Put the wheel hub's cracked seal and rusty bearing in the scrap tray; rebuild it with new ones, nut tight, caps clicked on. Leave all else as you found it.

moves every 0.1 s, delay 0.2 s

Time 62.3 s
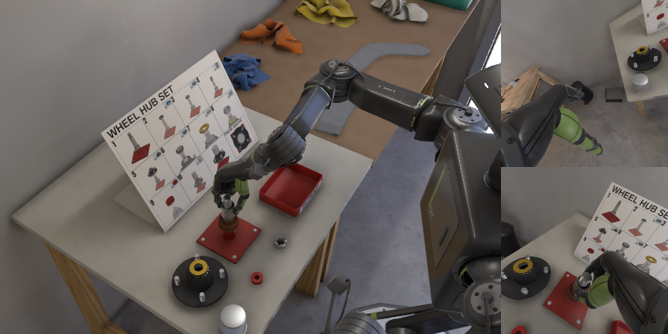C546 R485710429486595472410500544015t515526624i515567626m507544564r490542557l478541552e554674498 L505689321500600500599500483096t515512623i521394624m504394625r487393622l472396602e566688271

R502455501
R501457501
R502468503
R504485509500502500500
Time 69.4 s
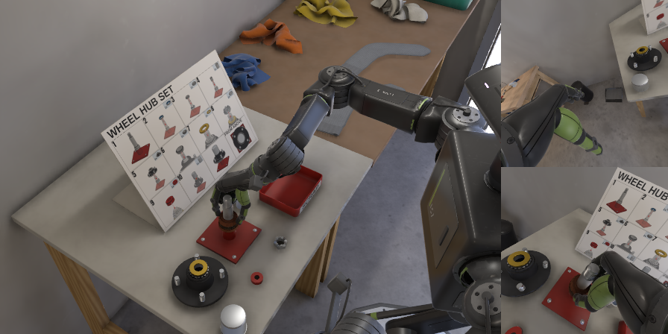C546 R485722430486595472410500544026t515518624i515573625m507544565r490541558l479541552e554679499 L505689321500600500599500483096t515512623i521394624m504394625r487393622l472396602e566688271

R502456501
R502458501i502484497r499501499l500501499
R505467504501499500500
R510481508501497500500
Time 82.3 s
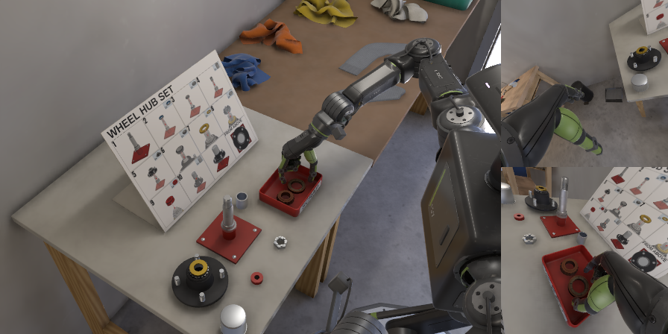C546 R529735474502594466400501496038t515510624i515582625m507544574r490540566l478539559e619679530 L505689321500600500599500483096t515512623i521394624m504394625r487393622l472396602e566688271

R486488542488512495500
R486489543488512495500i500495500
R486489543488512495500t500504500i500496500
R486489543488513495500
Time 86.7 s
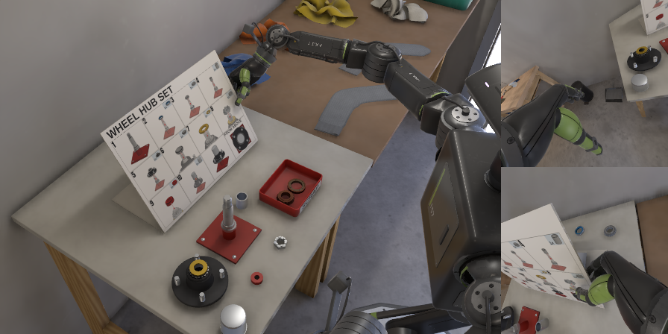C546 R487714525475549417430550551005t515533625i516561626m506544574r490540566l478539559e588680524 L505689322500600500599500483096t515512623i521394624m504394625r487393622l472396602e566688271

Rt500505500i501494500
Rt500505500i501494500
Rt500505500i501494500
Rt500505500i500499499
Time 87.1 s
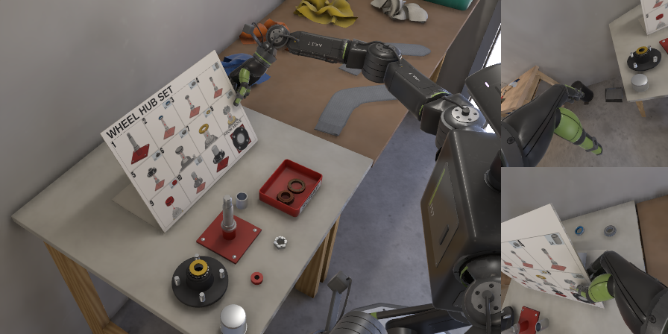C546 R487714525475549417430550551000t515538625i516555626m506544575r490540566l478539559e588680524 L505689322500600500599500483096t515512623i521394624m504394625r487393622l472396602e566688271

Rt501517493i503481492m500500498r500500499l501500499
Rt505534481i507466480m500500497r500500497l501500497
Rt507546468i510456466m500500497
Ri510459468m500500497r500500497
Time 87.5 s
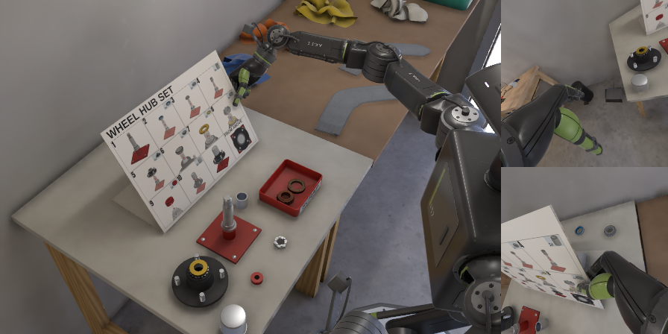C546 R487714525475549417430550551000t515539625i517551625m506544573r490540565l479539558e588680524 L505689322500600500599500483096t515512623i521394624m504394625r487393622l472396602e566688271

Ri511456467m500500497r500500497l501500498
Rt507544471m500500497l501501498
Rt507542472i511453466m500500497r500500497l500500498
Rm500500497r500500497l500500498
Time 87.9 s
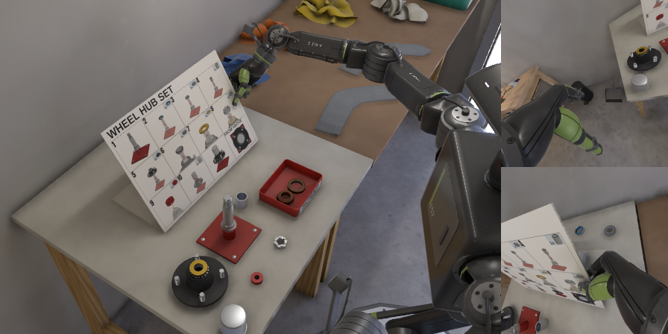C546 R487714525475550417430550551000t515543623i516554626m506544569r490540561l479540555e588680524 L505689321500600500599500483096t515512623i521394624m504394625r487393622l472396602e566688271

hold
Ri511452465m500500497r500501498l500501498
R501499500
hold
Rm500501498r499501499l500501499
hold
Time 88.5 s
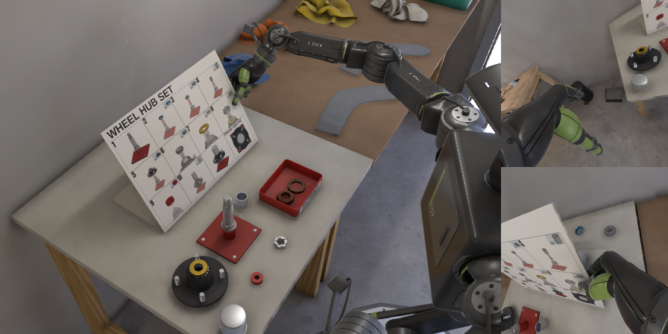C546 R487714525475550417430550551000t515543623i516554626m507544564r490541557l478541552e588680524 L505689321500600500599500483096t515512623i521394624m504394625r487393622l472396602e566688271

hold
R493499488r500501499
R485499476e490496497
R480499469
R480499469
R479499467
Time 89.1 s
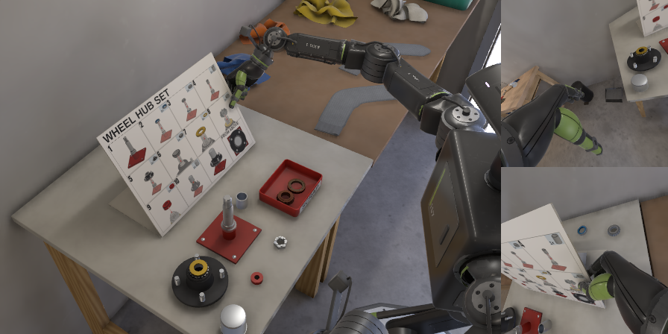C546 R483714519475549417430550551000t515543623i516554626m507545563r490542556l478541551e585679523 L505689322500600500599500483096t515512623i521394624m504394625r487393622l472396602e566688271

R479499468
R480499469
R480499469
R480499469
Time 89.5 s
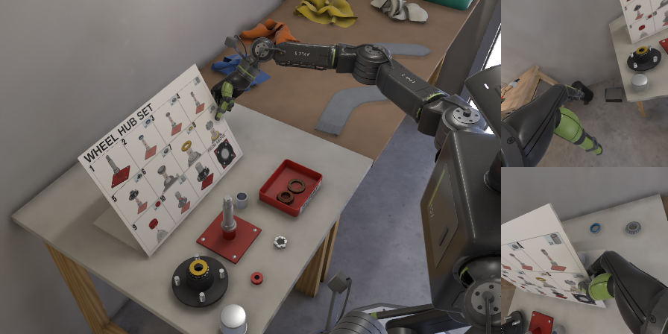C546 R473714505475549417430550551000t515543623i516554626m507545563r490542556l478541551e578679519 L505689321500600500599500483096t515512623i521394624m504394625r487393622l472396602e566688271

R480499469
R480499470
R482499473
R490499484
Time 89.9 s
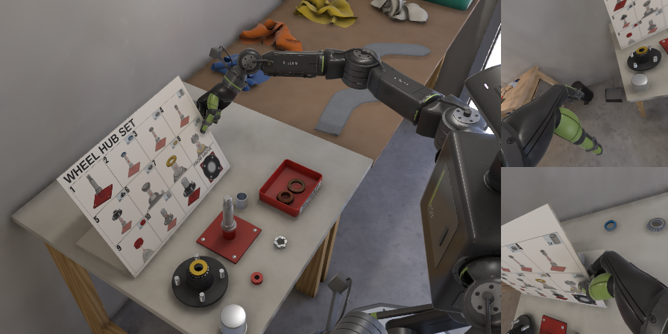C546 R463714490475549417430550550000t515543623i516554626m507545563r490542556l478541551e569679514 L505689321500600500599500483096t515512623i521394624m504394625r487393622l472396602e566688271

hold
R501499500
hold
Rt505532482i508461476r500501499
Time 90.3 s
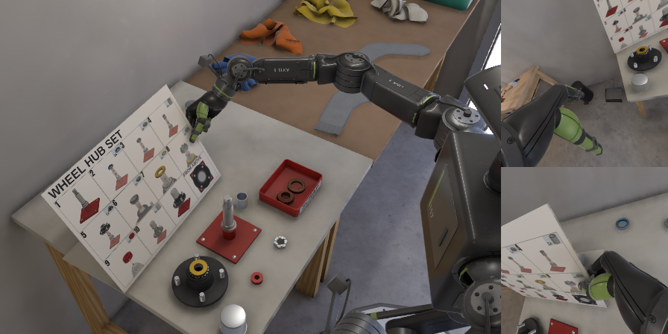C546 R460713486475549417430550551000t515543623i516554626m507545563r490542556l478541551e566679511 L505689321500600500599500483096t515512623i521394624m504394625r487393622l472396602e566688271

Rt502512496i503485495r500501500
Rt500499500i500501500r500499500
Rt500498499i499504500r500499500
Rt499497499i498506500
Rt500484499i498516498m500499505r500500503l500499501
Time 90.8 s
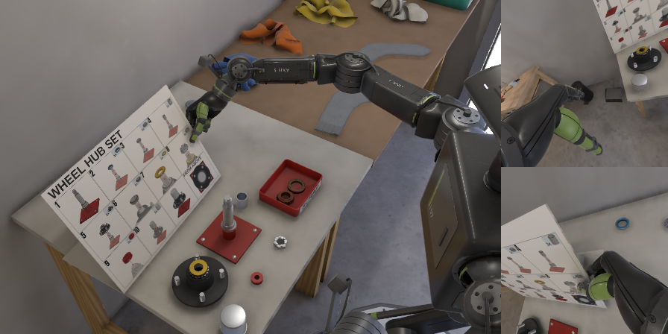C546 R460714486475549417430550550000t515540624i517555626m507545563r490542556l478541551e566679511 L505689321500600500599500483096t515512623i521394624m504394625r487393622l472396602e566688271

Rt500483501m500499504r500499504l500498505
Rt500488501i499509499m500499508r500499508l500499504
Rl500499503
Ri500499501m500500506l500500502
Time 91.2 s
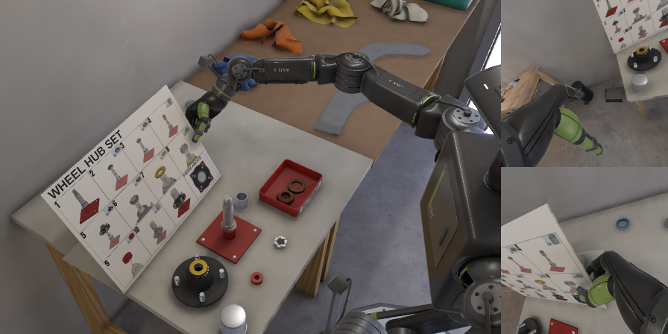C546 R460714486475549417430550550016t515526624i515570625m507544567r490541560l478540554e566679511 L505689321500600500599500483096t515512623i521394624m504394625r487393622l472396602e566688271

R502499502t500495500i500504500m500500502r500500502
R508499510i500504500m500500502l501500502
R515499519
R518499523l500500502
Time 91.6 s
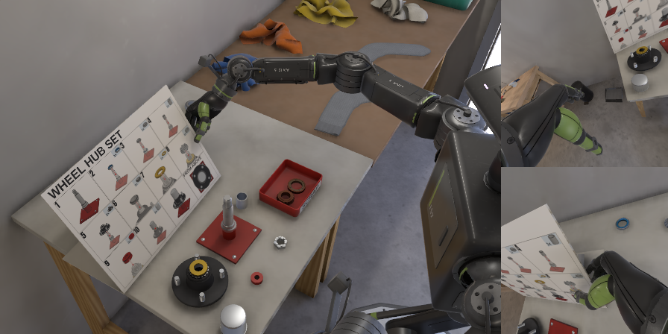C546 R460714487475549417430550550021t515522624i515572625m507543573r490540565l478540557e568679512 L505689321500600500599500483096t515512623i521394624m504394625r487393622l472396602e566688271

R517497523501500500500t500494500i500506500l500500502
R514489517503500499500t500490500i500510500
R512481512506502499500
R515479513511503499500
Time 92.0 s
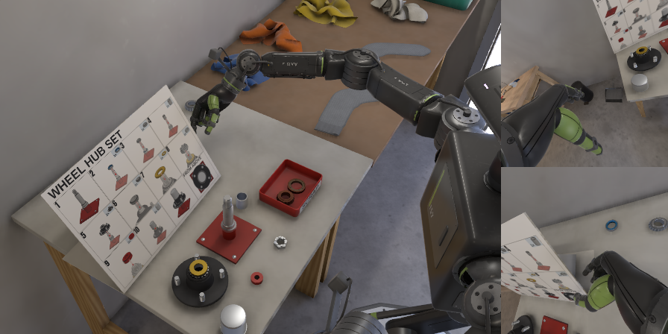C546 R467713496475550417430550551029t515517624i515577625m507543574r490540566l478539559e574678517 L505689322500600500599500483096t515512623i521394624m504394625r487393622l472396602e566688271

R520481517515504498500e518477510
R523483520517504497500e519479509
R523485520517505498500
R522488520517505498500
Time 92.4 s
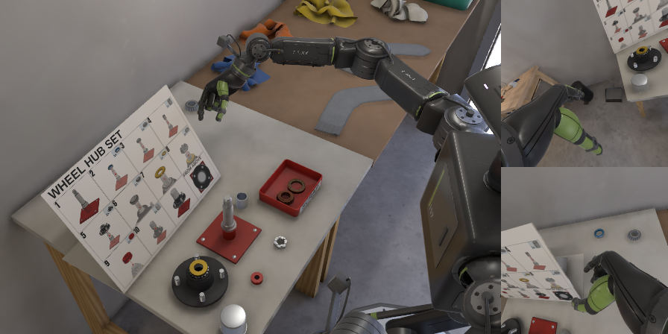C546 R474705503473565429434541563039t515510624i515584625m507543574r490540566l478539560e582670521 L505689321500600500599500483096t515512623i521394624m504394625r487393622l472396602e566688271

R522487520517504497500
R522487519517504497500
R522487519517504498500
R522487519517504498500
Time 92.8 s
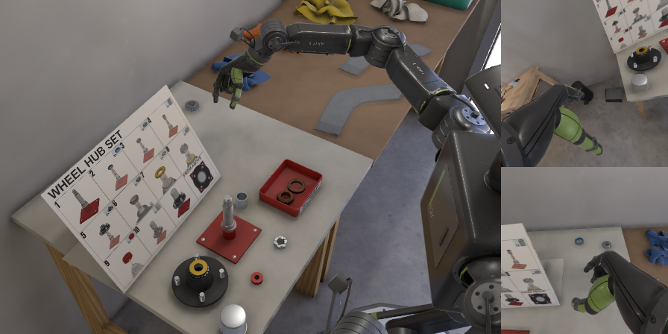C546 R483700513472581449440526575039t515510624i515584625m507543574r490540566l478539560e590666524 L505689321500600500599500483096t515512623i521394624m504394625r487393622l472396602e566688271

R522488519517505497500
R521489517516505497500
R519490515514504498500
R512493509509502499500
